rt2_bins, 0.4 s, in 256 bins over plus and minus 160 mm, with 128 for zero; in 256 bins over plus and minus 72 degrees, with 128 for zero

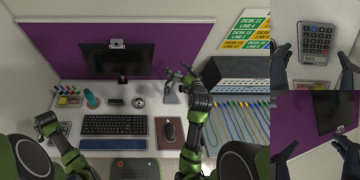R 562 -214 1112, 86 50 -12, -49 86 10, 90, tips 0 -54 146, 12 53 147, -12 53 147. L 305 498 796, 0 0 -100, 1 100 0, 126, tips 0 72 145, 12 -71 147, -12 -71 147. Base. Head 0 57. Camera 102 0 1599, 54 0 -84, 0 -100 0

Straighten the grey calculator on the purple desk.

0 128 128 128 128 128 128 73 128 128 128 128 128 128 128 128 128 128 128 107 128 128 128 33 128 122 128 128 134 128 128 133 128 128 128 128 128 128
